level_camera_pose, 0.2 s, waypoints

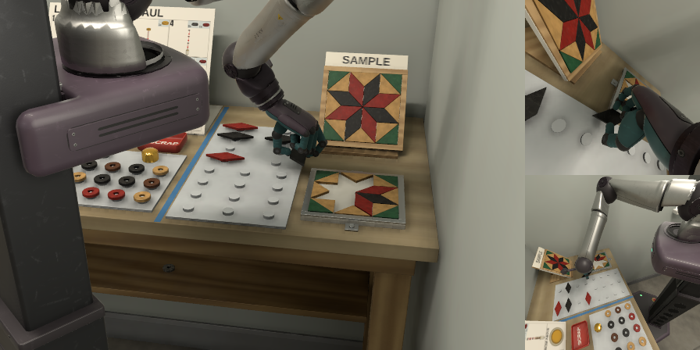R 73 580 1186, -1 100 1, 98 1 -18, 17, tips 17 24 107, 18 68 108, 6 44 67, -10 41 60, -21 40 55. Base. Camera 608, 0 46 89, 100 0 0
R518645547499600501598501482017t500500500i500500500m500500500r500500500l500500500 B500500500

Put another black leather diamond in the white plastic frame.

R528645537500600501587501451013t500502499i500496499
